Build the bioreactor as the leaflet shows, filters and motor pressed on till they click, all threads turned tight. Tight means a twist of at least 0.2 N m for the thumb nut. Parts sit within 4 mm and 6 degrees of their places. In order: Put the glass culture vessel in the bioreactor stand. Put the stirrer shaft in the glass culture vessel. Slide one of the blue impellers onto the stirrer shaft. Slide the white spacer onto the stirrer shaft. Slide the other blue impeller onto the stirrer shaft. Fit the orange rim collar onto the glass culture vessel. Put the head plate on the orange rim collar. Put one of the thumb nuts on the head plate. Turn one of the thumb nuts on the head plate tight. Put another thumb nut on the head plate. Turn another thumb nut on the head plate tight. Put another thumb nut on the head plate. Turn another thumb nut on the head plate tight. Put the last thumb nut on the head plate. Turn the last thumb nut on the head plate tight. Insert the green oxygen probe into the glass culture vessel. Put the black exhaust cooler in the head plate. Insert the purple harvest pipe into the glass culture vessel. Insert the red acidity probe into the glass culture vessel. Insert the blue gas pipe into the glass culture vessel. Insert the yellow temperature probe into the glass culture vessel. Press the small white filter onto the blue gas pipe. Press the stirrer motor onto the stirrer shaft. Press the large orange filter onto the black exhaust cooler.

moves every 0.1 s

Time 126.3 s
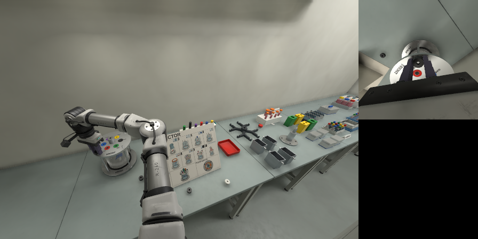C534 R386628355500600500408500538026e472574329

R500500500500556500500
R500500500500556500500
R500500500500557499500
R500500500500557499500
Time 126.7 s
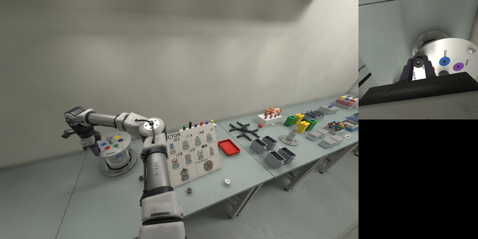C534 R386628355500600499466500594026e472573328

R500500500500556499500
R500501500501556500500
R500501500501556500500
R500501500500556499500
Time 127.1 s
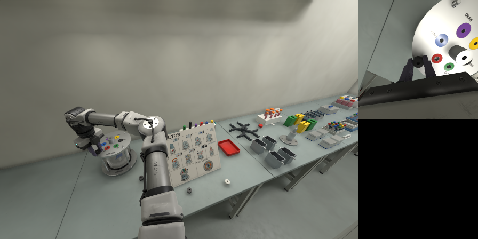C534 R386628355499600499547501588026e472571328

R500501500500557499500
R500501500501557499500
R500501500501556499500
R500501500501556499500e499499500
